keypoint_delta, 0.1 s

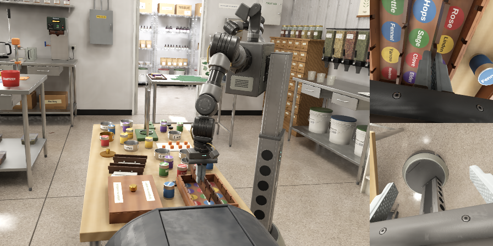R 275 243 2344, 0 100 0, 79 0 62, 110. L 90 544 1187, 0 100 0, -97 0 -24, 4. Base. Camera 625, 2 26 96, 100 -6 0

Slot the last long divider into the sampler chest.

R500500500 L500501499504500501495500499 B500500500
